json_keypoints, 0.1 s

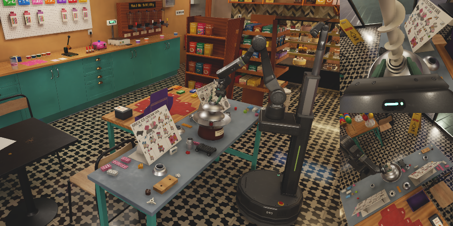R 529 169 287, 28 77 -57, 94 -34 0, 57. Base. Camera 262 2199 1093, 26 -87 -41, -96 -29 0
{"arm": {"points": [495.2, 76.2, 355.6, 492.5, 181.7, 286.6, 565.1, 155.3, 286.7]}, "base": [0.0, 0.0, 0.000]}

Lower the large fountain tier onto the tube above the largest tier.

{"arm": {"points": [494.5, 75.8, 353.2, 496.4, 179.5, 284.2, 559.7, 156.6, 284.3]}, "base": [0.0, 0.1, 0.000]}
